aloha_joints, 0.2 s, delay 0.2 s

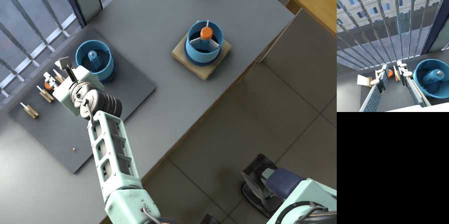R joints -47 64 -55 95 -68 -26 -70, 737 94 905, 68 -1 -74, -2 -100 0, 28. Torso joints 376. Base. Camera 339 153 2144, 9 -14 -99, -75 -66 2
[-0.827, 1.110, -0.953, 1.666, -1.193, -0.451, -1.215, 0.20, 0.376, 0.000, 0.000, 0.000]

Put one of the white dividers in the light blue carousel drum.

[-0.811, 1.153, -0.937, 1.633, -1.149, -0.440, -1.226, 0.20, 0.376, 0.000, 0.000, 0.000]
